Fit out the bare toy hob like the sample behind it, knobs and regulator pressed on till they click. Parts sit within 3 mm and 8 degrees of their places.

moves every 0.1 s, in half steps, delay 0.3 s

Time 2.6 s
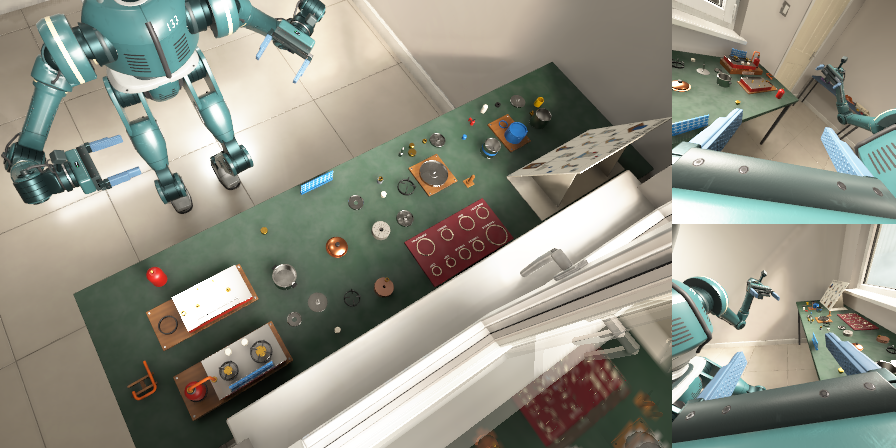C566 R398747395582513555557486419110e312785408 L482750473457524413411471536110e483799558

hold
B501501500
B503504500
B507509500
B511514500
B515518500
B517522500
B520526500
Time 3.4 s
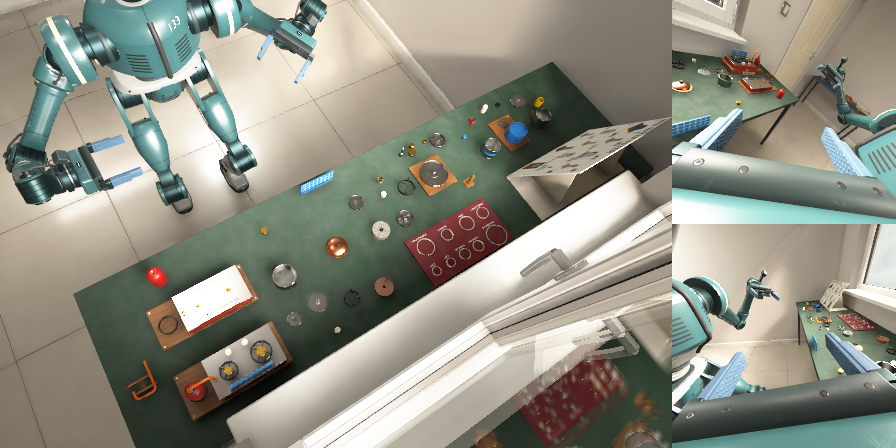C566 R400747395582513555557485419110e314785408 L483750473457524413411471536110e485799558

B523530500
B526532500
B527534500
B528536500
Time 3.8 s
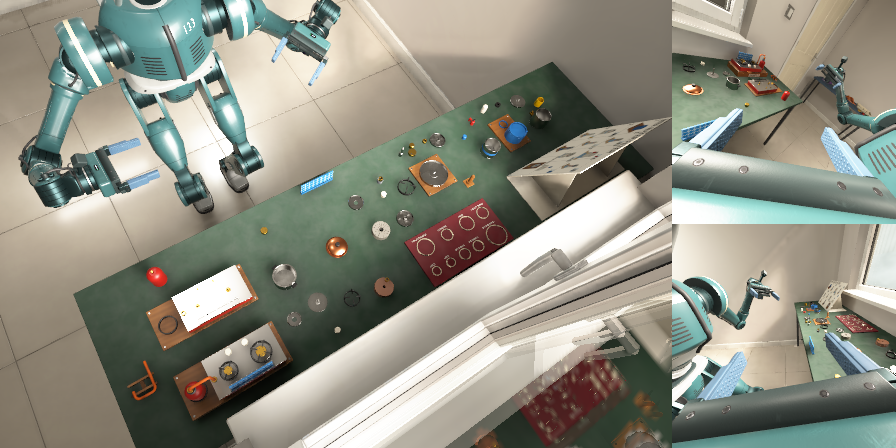C566 R411747394582513555557486419110e325785406 L495750472457524413411471536110e496799557

B530538500
B531539500
B531540500
B531540500
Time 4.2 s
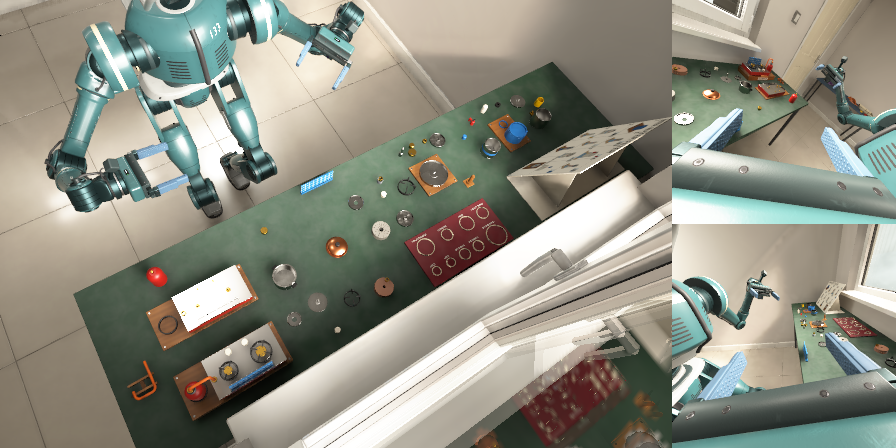C566 R429747392582513555557486419110e343785404 L512750470457524413411471536110e514799555

B530539500
B529537500
B528535500
B526533500
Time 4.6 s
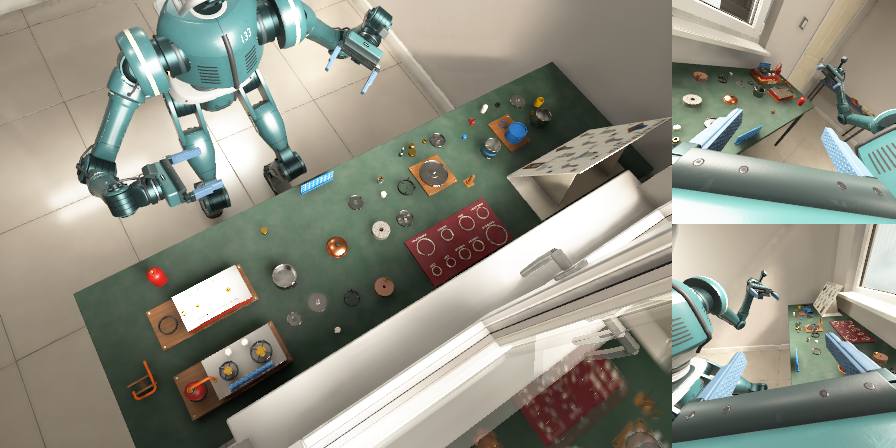C566 R450747390582513555557486419110e364785402 L534750468457524413411471536110e535799553

B524530500
B521527500
B518523500
B515519500
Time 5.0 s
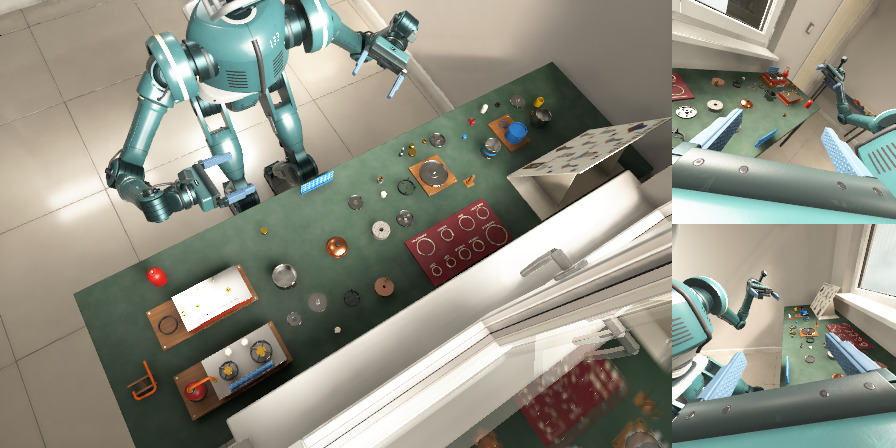C566 R471747387582513555557486419110e387785400 L555750466457524413411471536110e558799550

B512515500
B509511500
B505506500
hold
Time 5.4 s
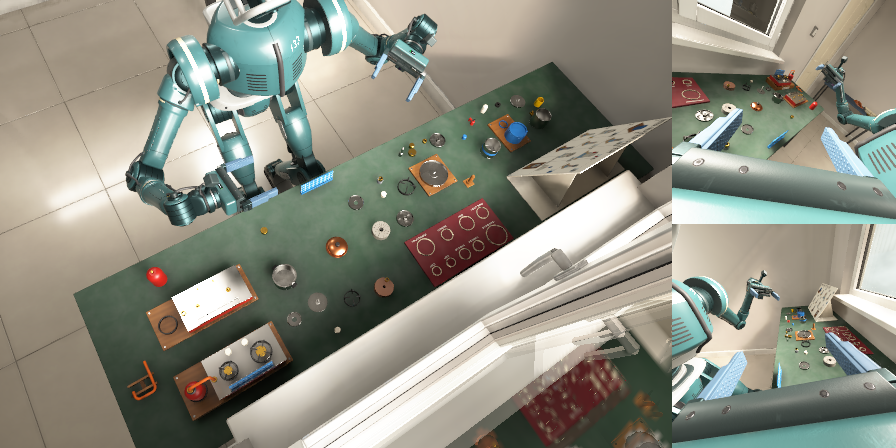C566 R482747386582514555557486419110e396785399 L565750465457524413411471536110e566799549

hold
hold
hold
R512506507 L513508500
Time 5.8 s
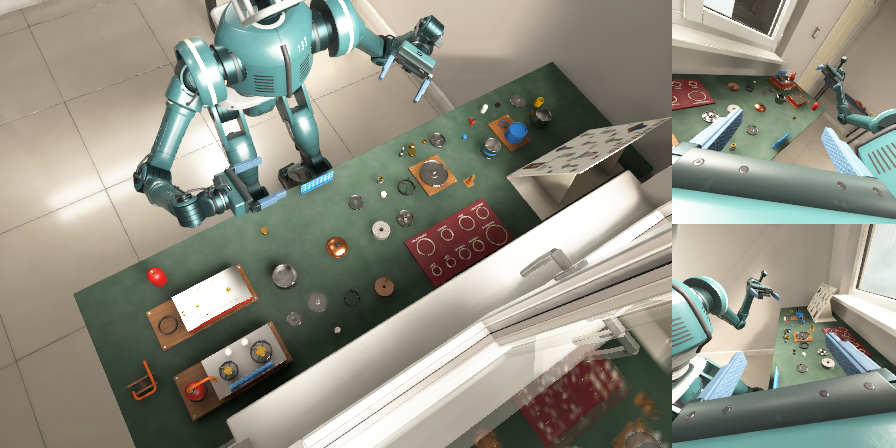C566 R486747386582514555557486419110e400785398 L569750464457524413411471536110e570799549

R525516515500502500460 L527518501502498499500
R539530522496508506460 L538532500506492495500
R547542524493516514460 L544542499514484491500
R554552526491522519500 L549548501518478487500
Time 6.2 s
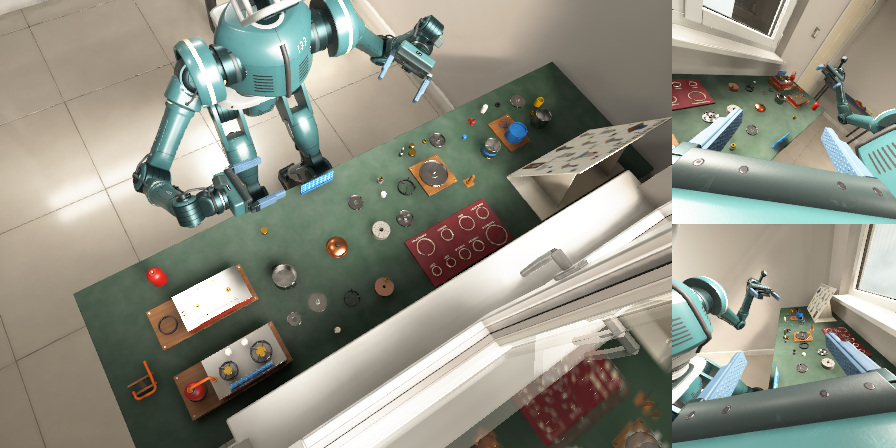C566 R486747386582513555557485419110e400786399 L570750464457524413411472536110e570799549

R557562528491526524500 L554554501522476485500
R559566527492528526500 L554556501523474487500
R557566528492528526500 L554558501524472489500
R557564526494528525500 L554556503525472488500
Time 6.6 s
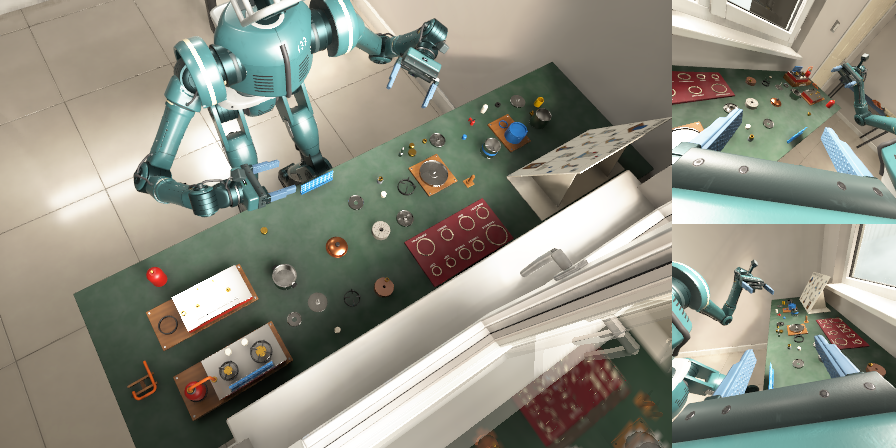C566 R496755391586523546550487414078e399787400 L579758464467533412407474525110e568799551

R555566527494530525500e524504491 L553556504525472488500
R555566527497530526500e541512489 L553556504526472490500
R555566527499528527500 L551556505527474492500
R554566526499528527500 L554556506526474494500
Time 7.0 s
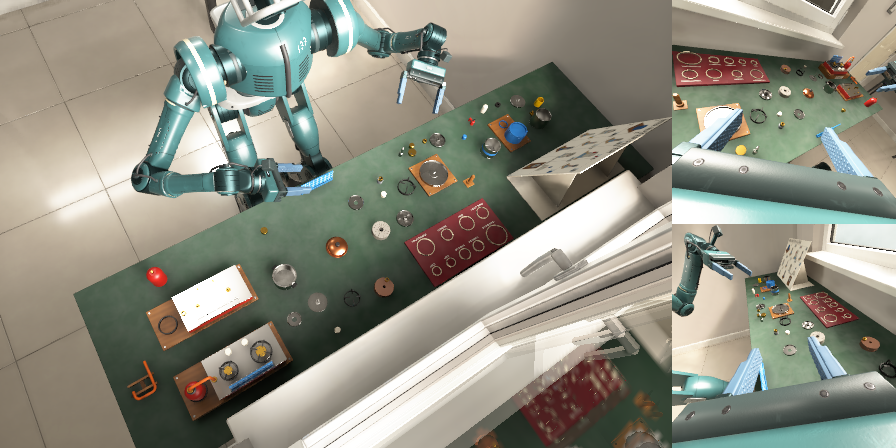C566 R508769397587541527534490407065e399786399 L590770464487550414402480503110e568797556

R554566526501528526500 L552556507526472494500
R552564526501530526500 L552556507526472494500
R551564525504530527500 L550552508527474496500
R551564525506530526500 L545548507523476498500
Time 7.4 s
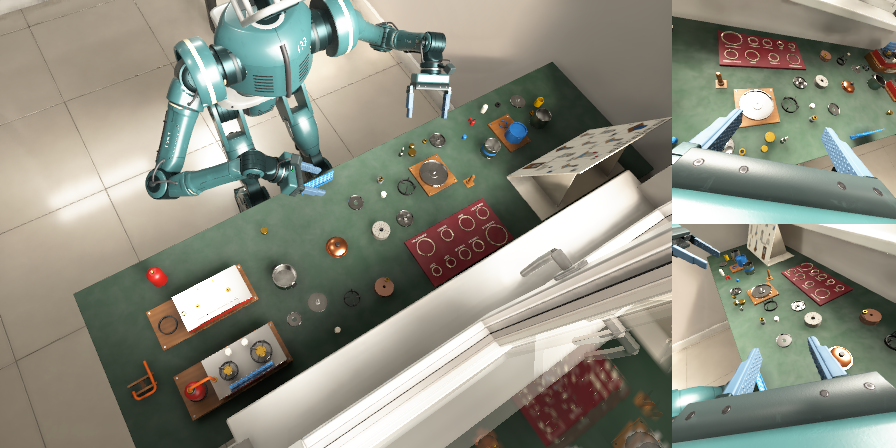C566 R519783403582557509516493402065e410789397 L601782465506565425402488481110e569793559

R551564525506528526500 L538540506521480497500
R549558524506524522500 L529528504515486499500
R542548520507522519500 L521516501511490499500
R530534512504516514500 L510508502504494500500
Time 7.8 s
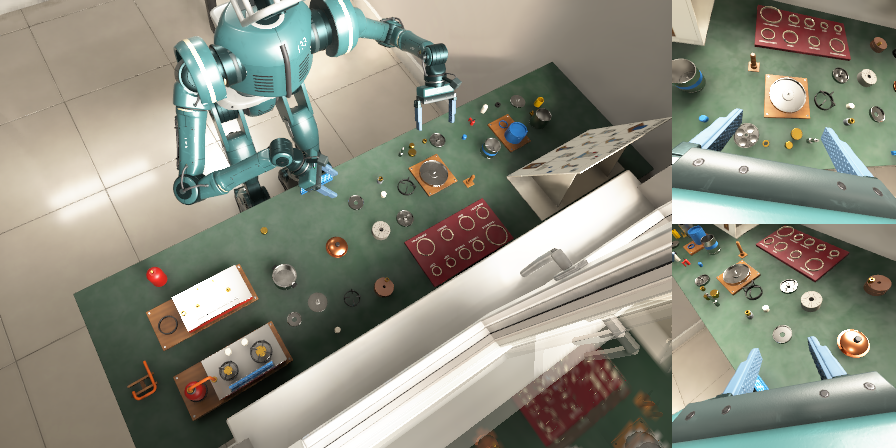C566 R530797408570571495496497400065e428794398 L612793467521578441408496462110e574788560

R519522509502510510500
R509512505
R503504501501502502500
hold
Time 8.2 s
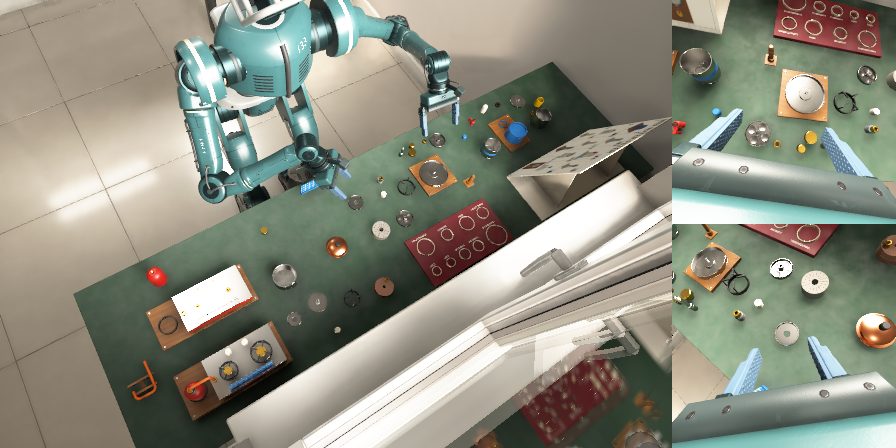C566 R540808413557581488480499402065e444797403 L616798467527582449411500454110e577785559

hold
hold
hold
hold
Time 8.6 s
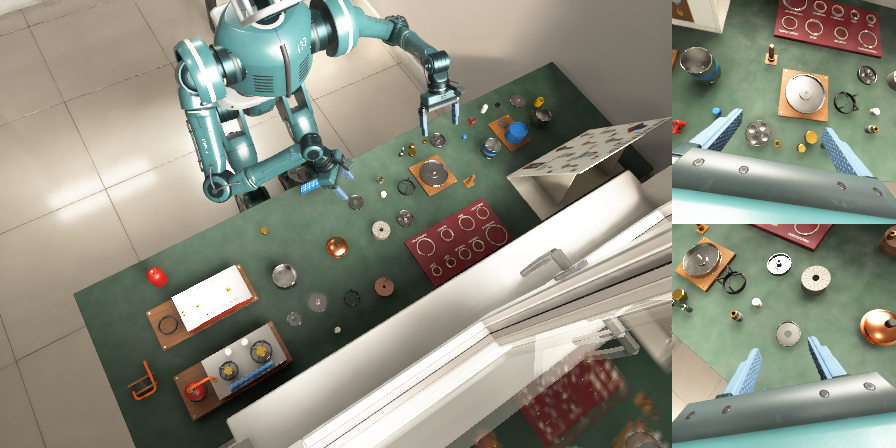C566 R540808413556582487479500402065e445797403 L616798467526582449411500454110e577785559

R507510497
R513522494
R523538492
R528548489
R530550488
R526544490
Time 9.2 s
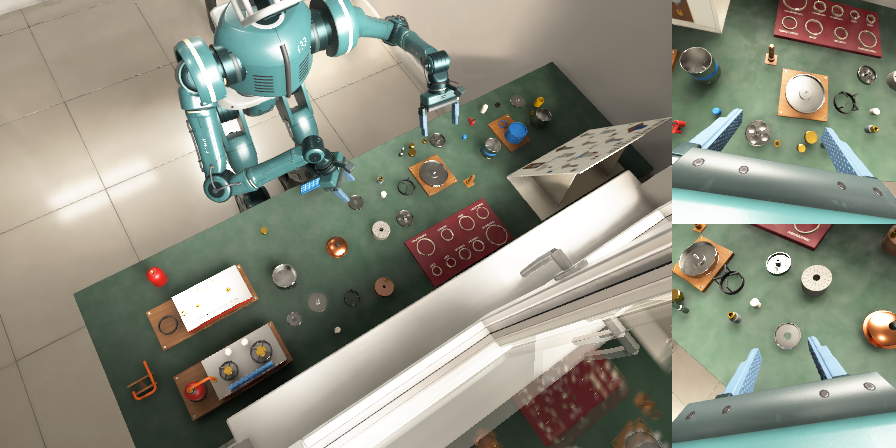C566 R542811412556582487479500402065e445797404 L616798467526582449411500454110e577785559

R523536492
R517528494
R514522496
R512518497
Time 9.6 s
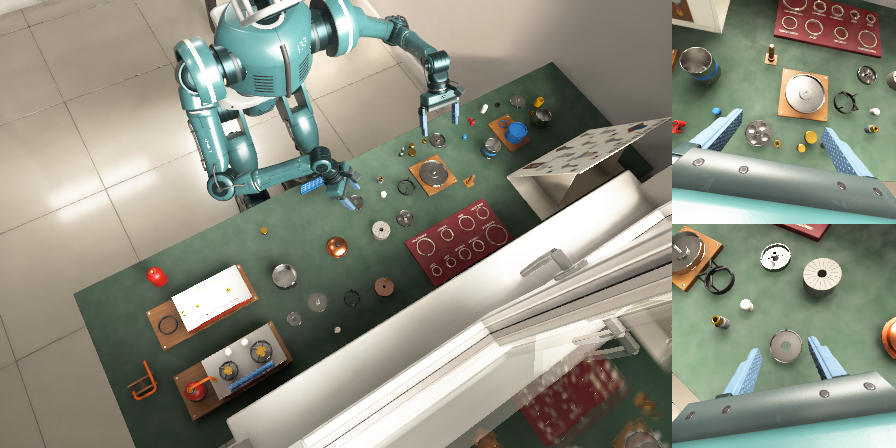C566 R548821410556582488479500402065e447799406 L616798467526582449411500454110e577785559

R508512498
hold
hold
R500502500502500499483
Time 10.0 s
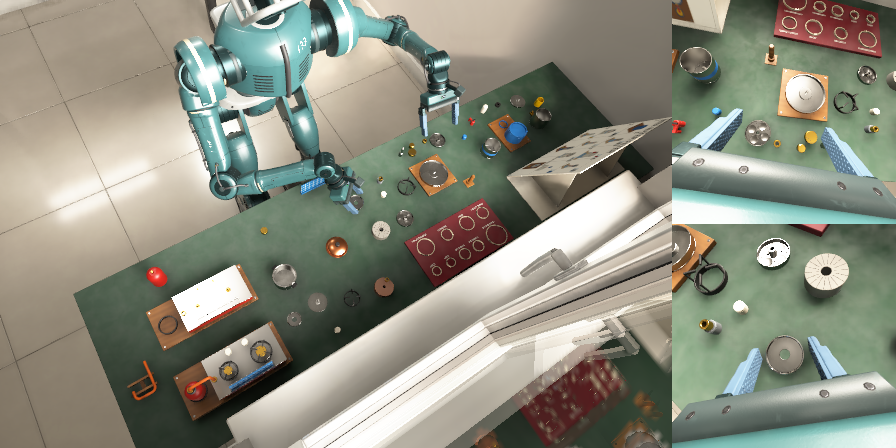C566 R551826409556582487479500402065e448800407 L616798467526582449411500454110e577785559

hold
R501502502500500500500
hold
hold
hold
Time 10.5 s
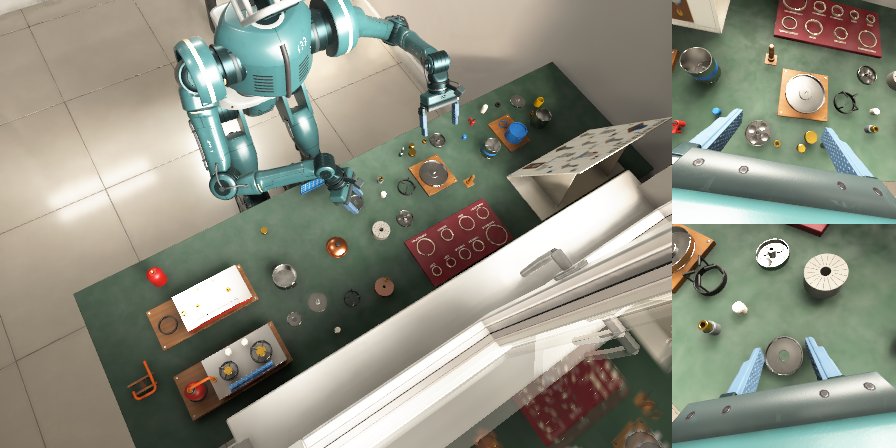C566 R551826408556582488479500402054e448800407 L616797467526582449411500454110e577785559

R500502500500500500496
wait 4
R500486500
R496468497
R487442486500504500500e501488488
R472430473500508500500
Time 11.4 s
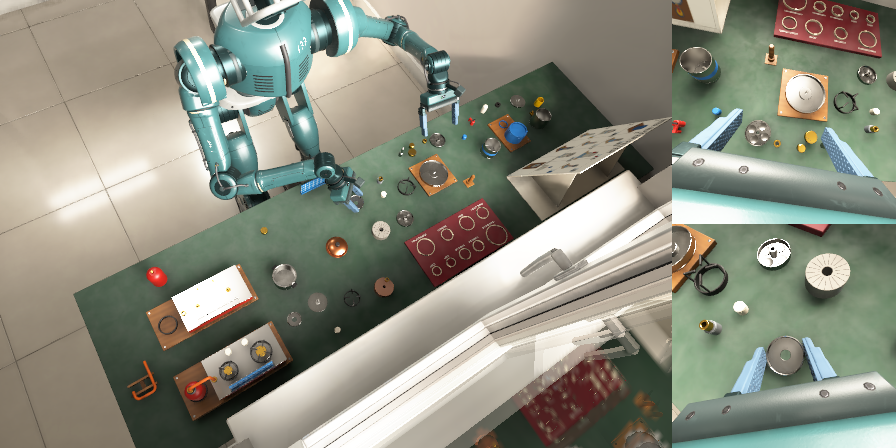C566 R551826409556582488479500402051e448800407 L616798467526582449411500454110e577785559

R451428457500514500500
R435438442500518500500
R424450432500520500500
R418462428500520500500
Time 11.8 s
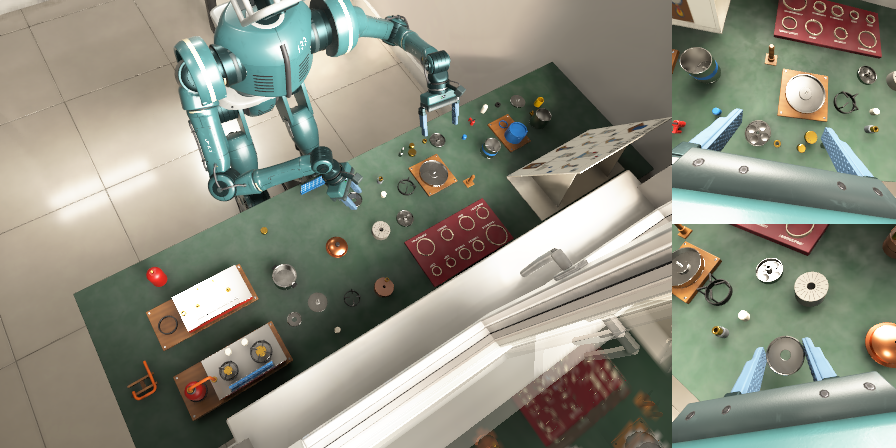C566 R547814406556582485475500403051e448797405 L616797467526582449411500454110e577785559

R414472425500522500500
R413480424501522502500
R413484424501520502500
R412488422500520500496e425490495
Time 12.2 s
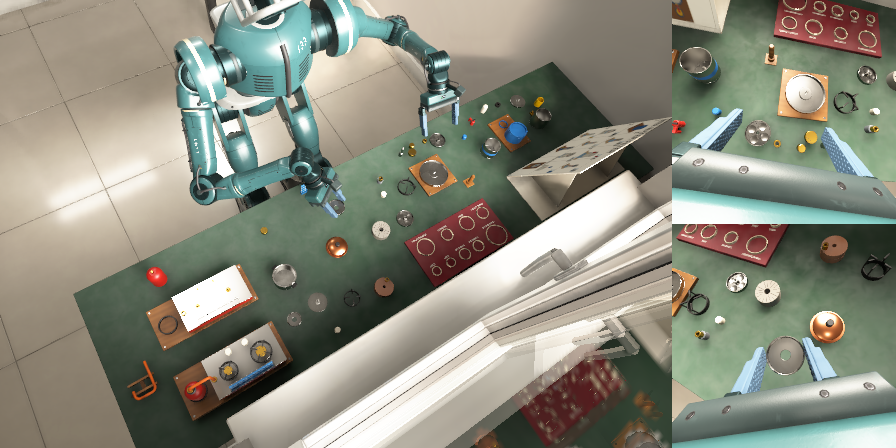C566 R531804391553581478461500408051e437794399 L616798467526582449411500454110e577785559

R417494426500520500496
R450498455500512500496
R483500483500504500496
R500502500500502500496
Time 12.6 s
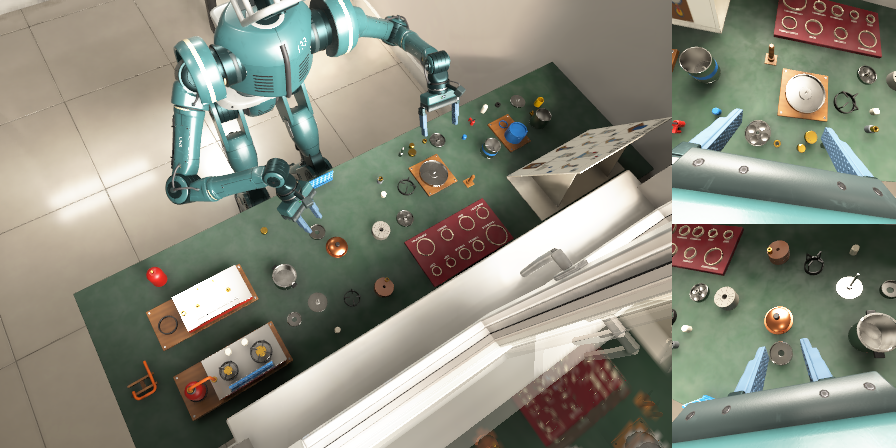C566 R512801375549582470448500415043e421791396 L616798467526582449411500454110e577785559

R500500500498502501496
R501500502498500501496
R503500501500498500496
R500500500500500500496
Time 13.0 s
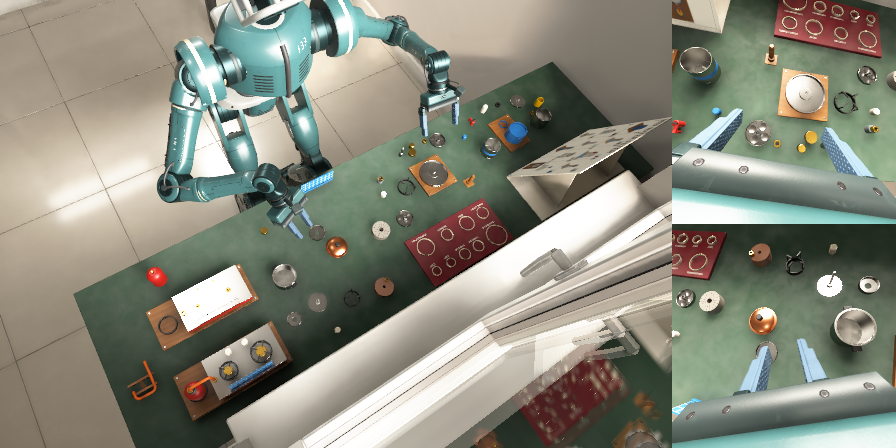C566 R508801371548582468444500417035e415790396 L616798467526582449411500454110e577785559

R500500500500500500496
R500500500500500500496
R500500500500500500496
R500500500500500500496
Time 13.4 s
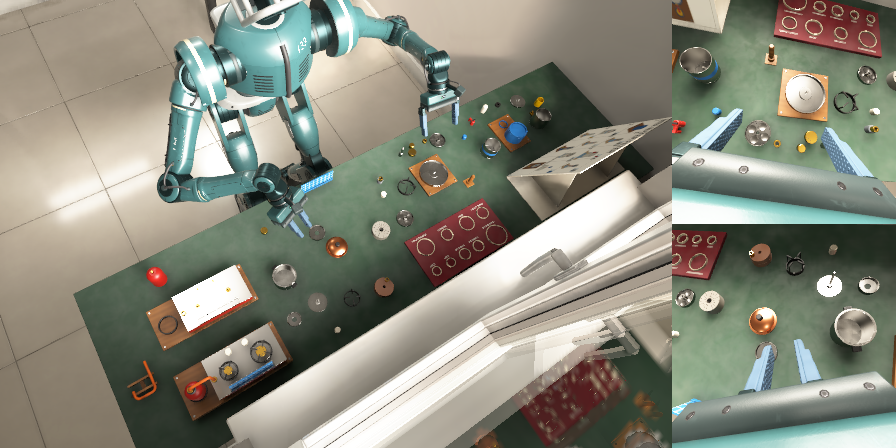C566 R508801372548582468444500417027e416790396 L616798467526582449411500454110e577785559

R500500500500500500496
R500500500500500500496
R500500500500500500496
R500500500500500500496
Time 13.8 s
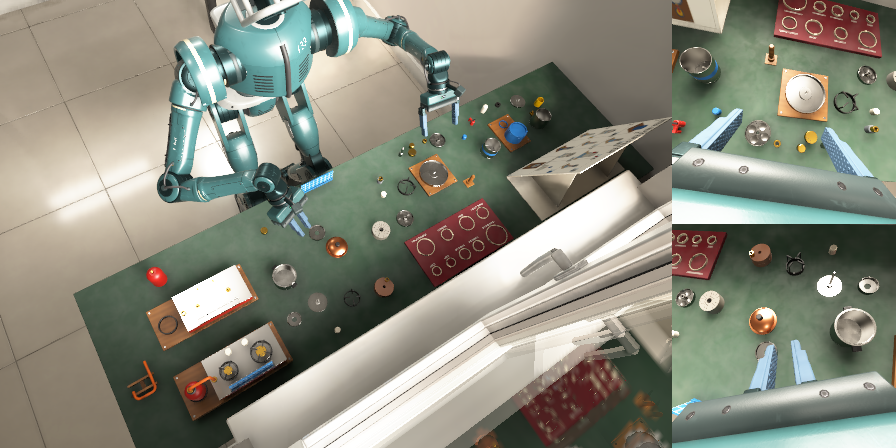C566 R508801372548582468445500417019e416790396 L616798467526582449411500454110e577785559

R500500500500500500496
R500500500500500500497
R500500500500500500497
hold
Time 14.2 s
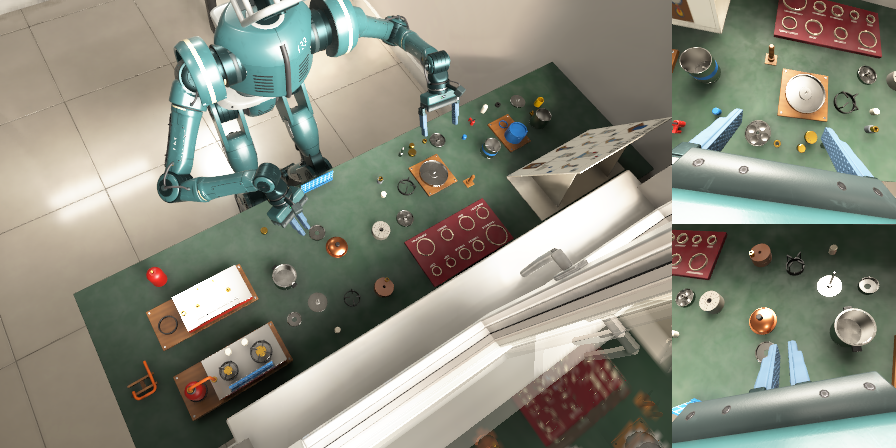C566 R508801372548582468445500417011e416790396 L616798467526582449411500454110e577785559

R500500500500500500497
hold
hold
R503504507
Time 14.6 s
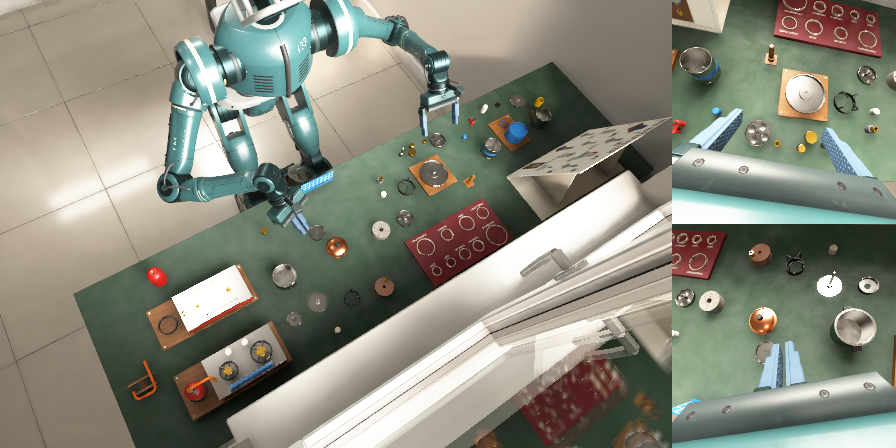C566 R508801372548582468445500417002e416790396 L616798467526582449411500454110e577785559

R506508517500500500540
R508522532500496500540
R510536540501492502540
R513546542501488502540
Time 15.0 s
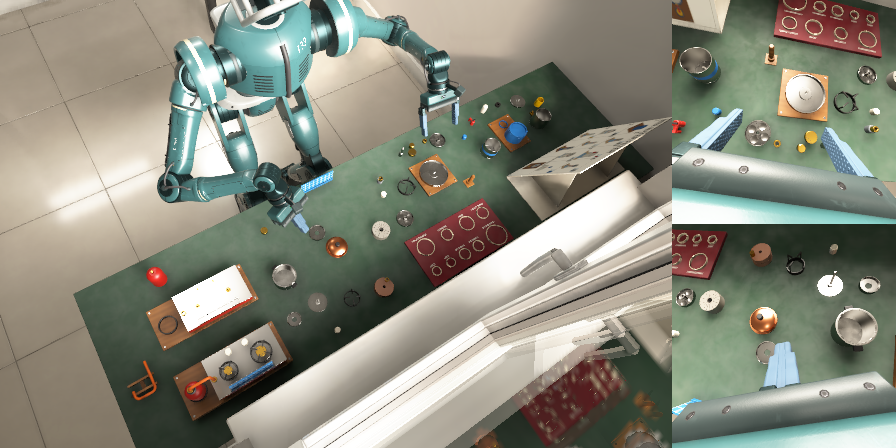C566 R508801373548582468445500417000e416790397 L616798467526582449411500454110e577785559

R513546538501488502540
R512540530501490502534
R509528520500492500500
R507516510
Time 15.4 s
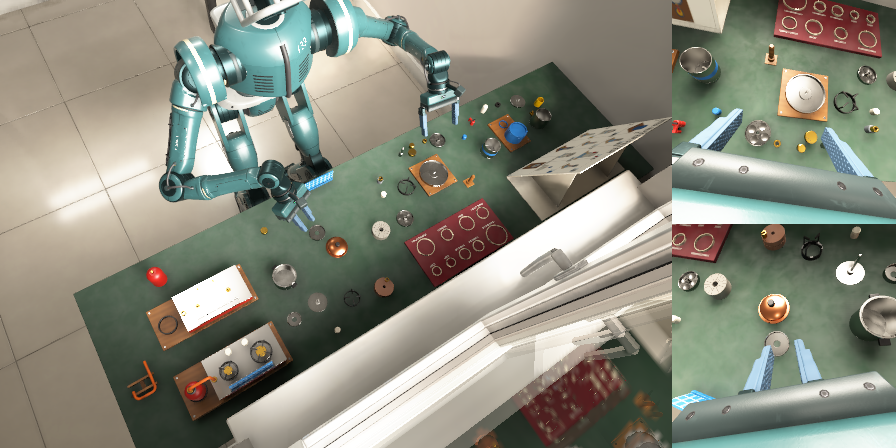C566 R511809380549582471450500413035e416794399 L616798467526582449411500454110e577785559

hold
hold
hold
hold
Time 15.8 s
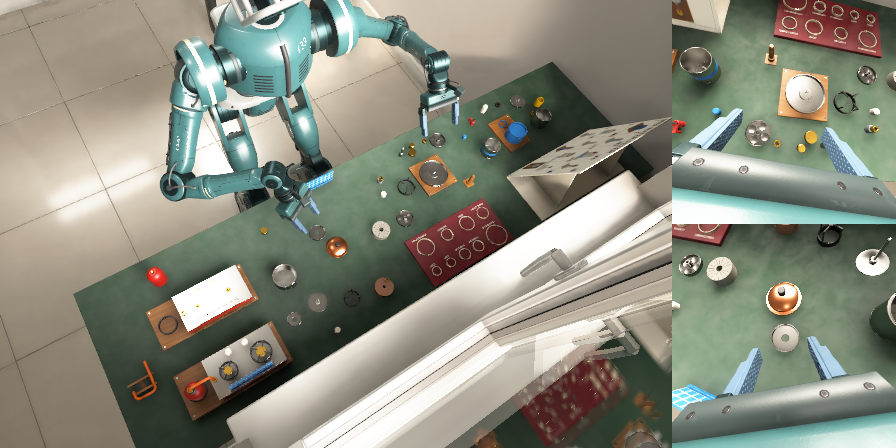C566 R513814384550582474454500411064e415796401 L616798467526582449411500454110e577785559

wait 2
R505510497
R512522492
R519534489
R523540487
R520538491
R518530492
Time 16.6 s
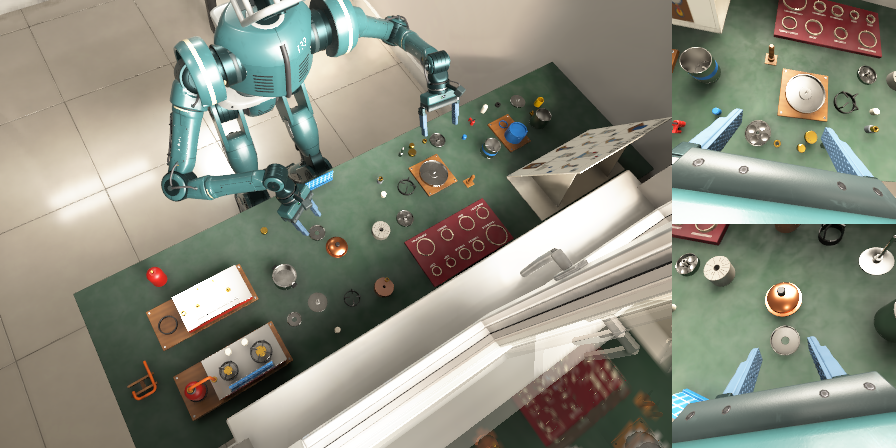C566 R514817383550582474454500411064e416797402 L616798467526582449411500454110e577785559

R514522493
R511518495
R507512497
hold
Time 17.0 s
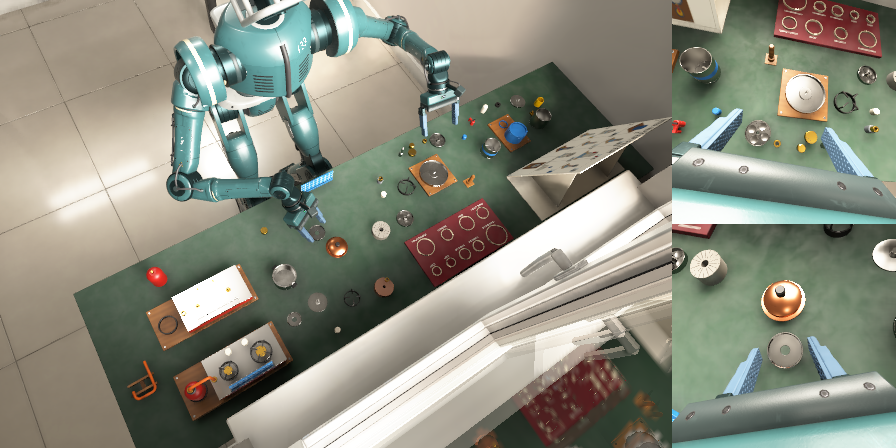C566 R518824381550582474454500411064e419799403 L616798467526582449411500454110e577785559

hold
R500500500500500500484
hold
hold
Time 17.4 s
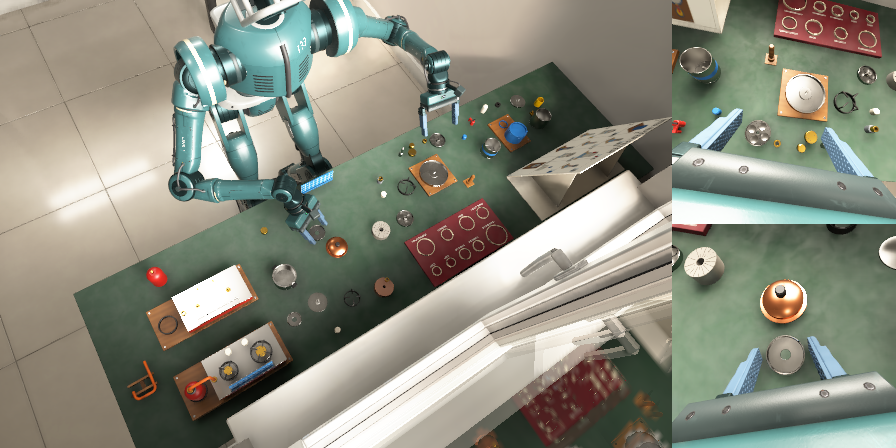C566 R520826380550582474454500411064e420799404 L616797467526582449411500454110e577785559

hold
hold
R499500498502500499496
hold
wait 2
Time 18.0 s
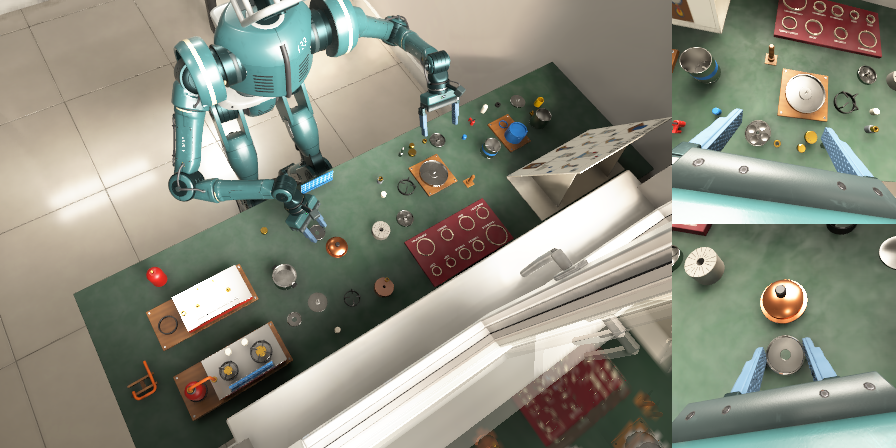C566 R520826380550582474454500411051e420799404 L616798467526582449411500454110e577785559

R500486500
R497470499
R489450490500504500500
R475440479500508500500
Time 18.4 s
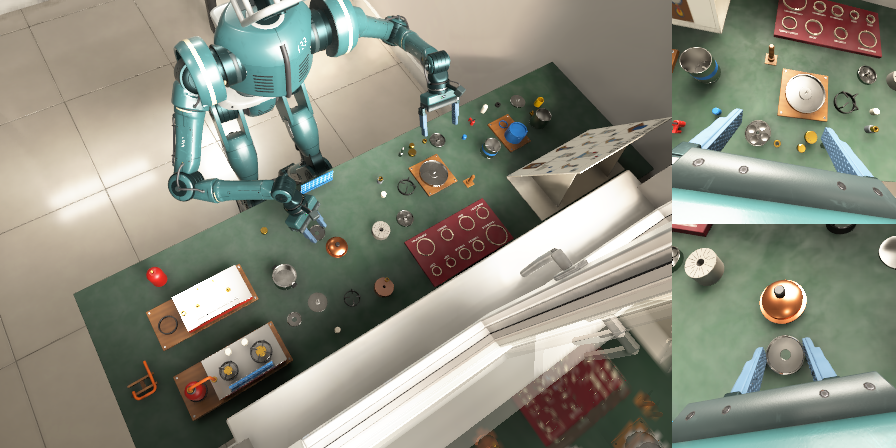C566 R519826380550582474454500411051e420799404 L616798467526582449411500454110e577785559

R454438459500514500500
R437444446501520502500
R426456436500524500500
R419466432500526500500
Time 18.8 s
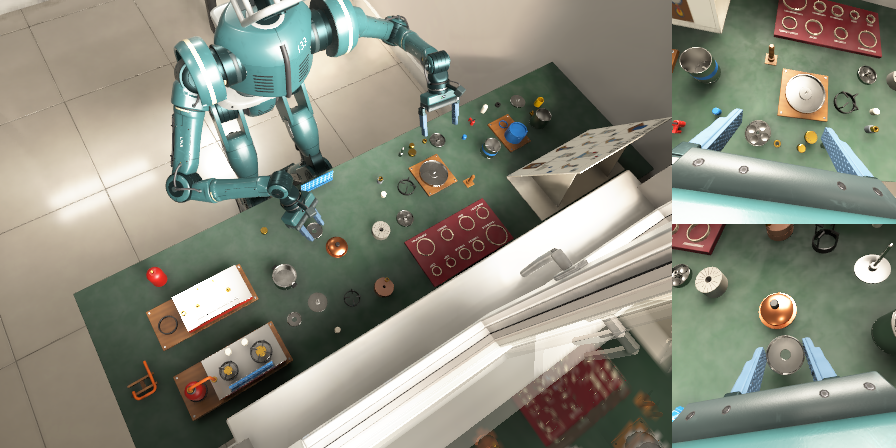C566 R516815377550582472451500413051e419796401 L616798467526582449411500454110e577785559

R417476431500526500500
R417482431501524502500
R416488429499524503500
R416492429498526501500e451482510
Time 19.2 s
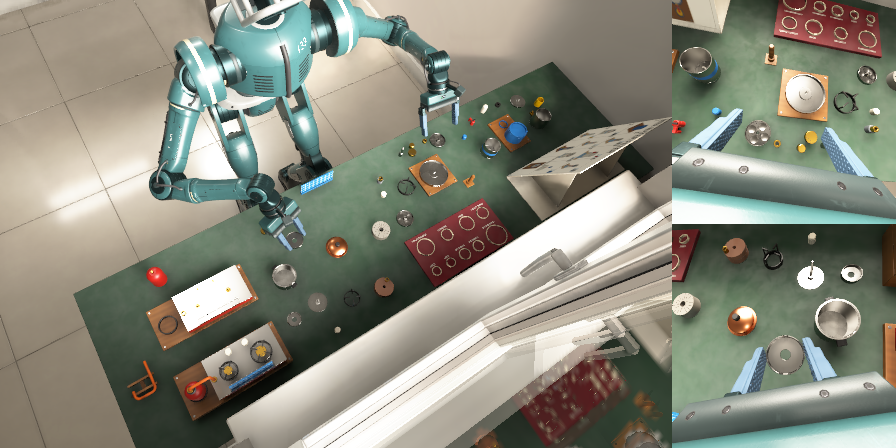C566 R500806364544582464436501423051e410791398 L616798467526582449411500454110e577785559

R416494429500526500500e455484512
R416498429500526500500
R413500428500526500500
R417504431500524500500
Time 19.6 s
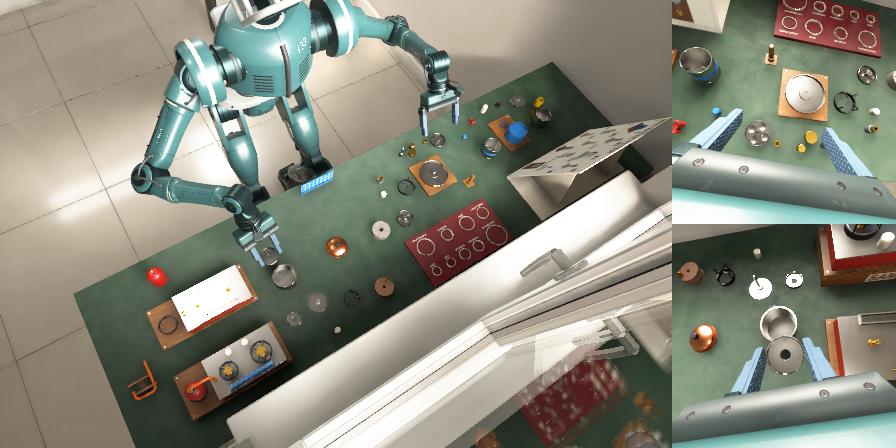C566 R482804349536583457423500436051e399786399 L616797467526582449411500454110e577785559

R425504438500522500500
R439508449498518501500
R458512467498512501500
R477514480500508500500
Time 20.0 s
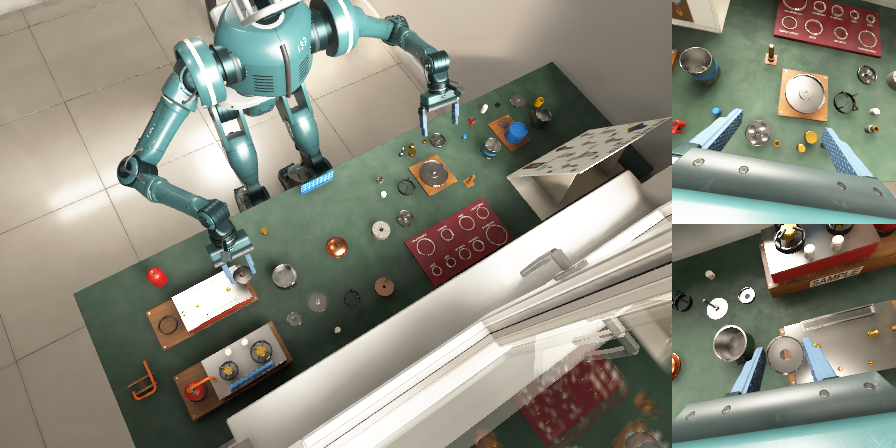C566 R465804334528583452413501450051e390781401 L616798467526582449411500454110e577785559

R489510492
hold
hold
hold
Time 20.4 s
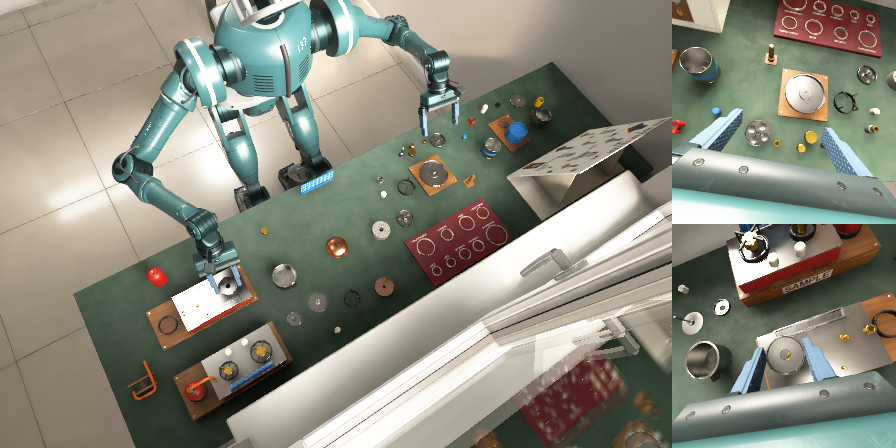C566 R457806328524583449409500458051e387780402 L616798467526582449411500454110e577785559

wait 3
R500510500
R498518501
R496522500
R496520500
R498520501
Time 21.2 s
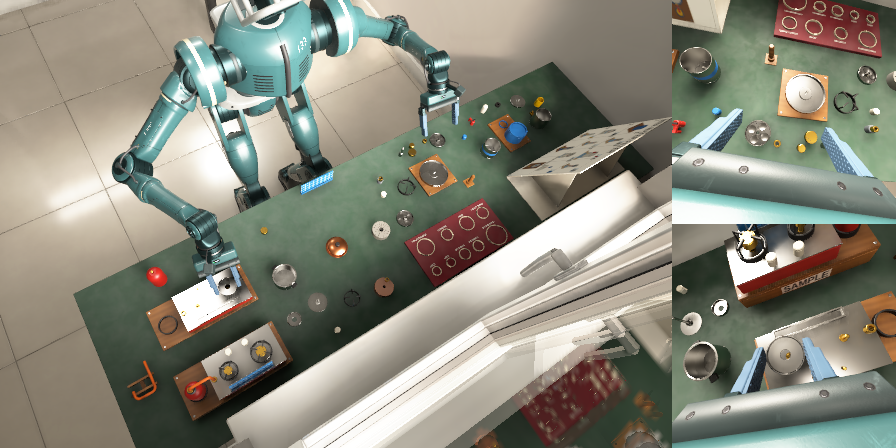C566 R457807328524583449409500458051e387780402 L616798467526582449411500454110e577785559

R500520500
R500520500
R500520500
R500516500
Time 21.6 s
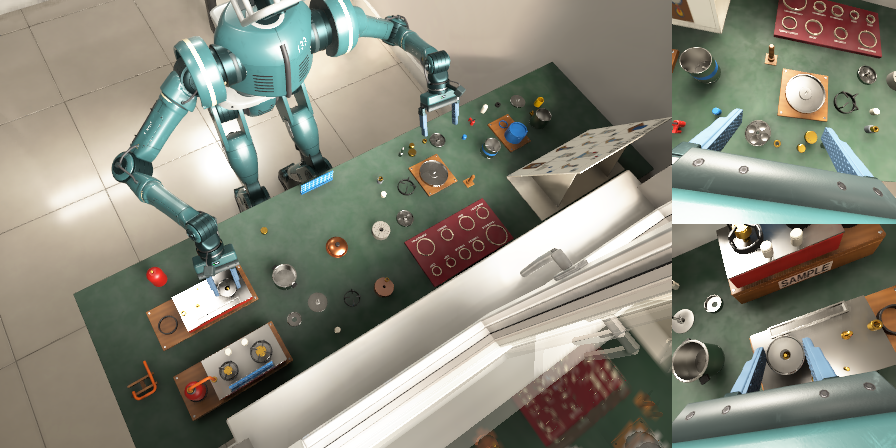C566 R456812328524583449409500458051e387781404 L616797467526582449411500454110e577785559

R500512500
hold
hold
hold
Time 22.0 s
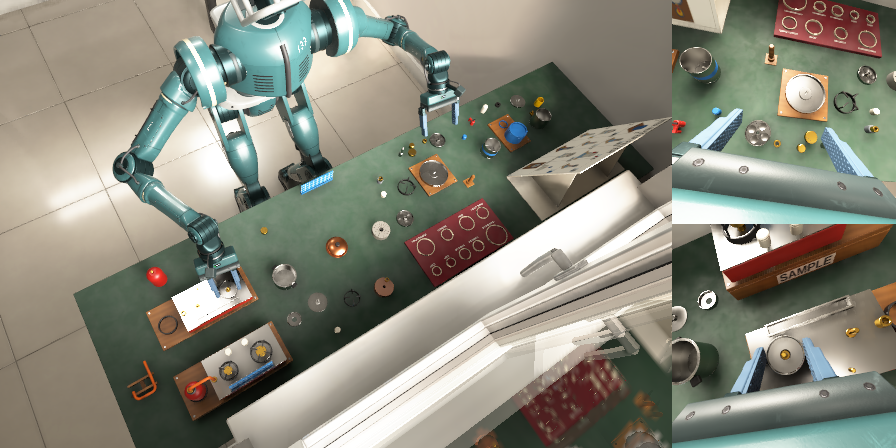C566 R456815328524583449409500458051e387782404 L616798467526582449411500454110e577785559

hold
R500500500
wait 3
R501500502500500500510
R501500502500500500508
hold
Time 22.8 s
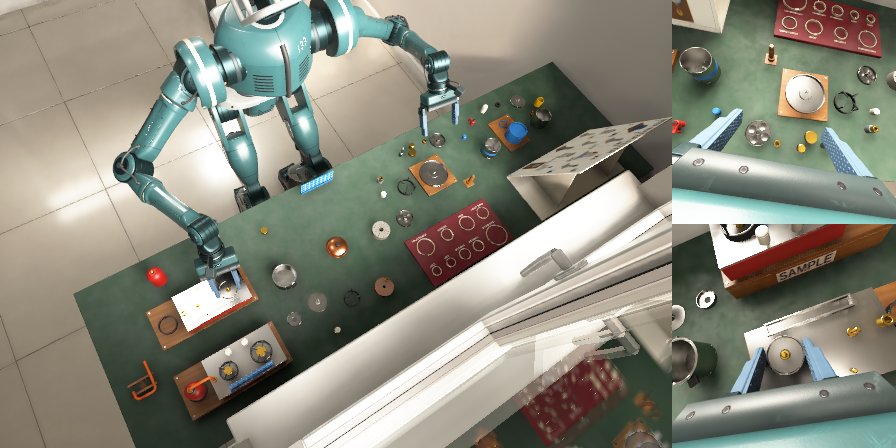C566 R456816328524583449409500458051e387783405 L616798467526582449411500454110e577785559

hold
R498494501
R497482504
R511466504500500500495
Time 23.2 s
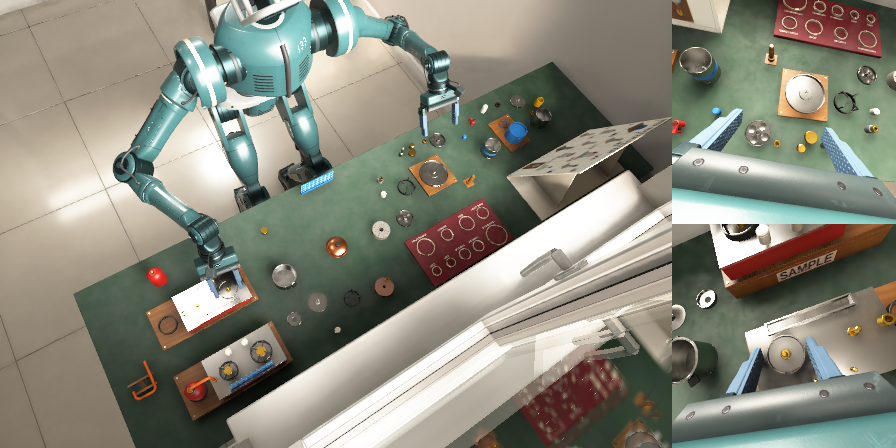C566 R456816328524583449409500458059e387783405 L616798467526582449411500454110e577785559

R533456500500498500500
R561458493500496500500
R584466485501494502500
R597476481501492502500
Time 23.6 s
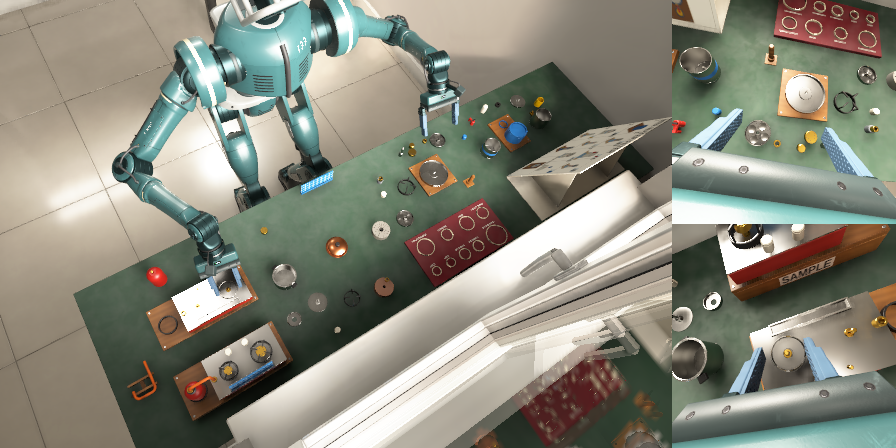C566 R457811329524583449409500458054e387781404 L616797467526582449411500454110e577785559

R602486477501492502500
R601498475503492501500
R599510471503492501500
R590522471500492500500
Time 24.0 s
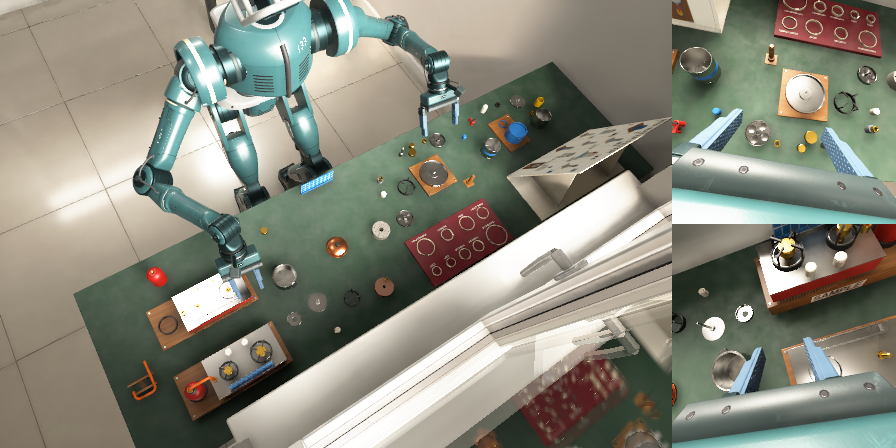C566 R475805326526583451412500453054e401783396 L616798467526582449411500454110e577785559

R574530474500494500500
R550532479500496500500
R531530486500496500500
R515522491
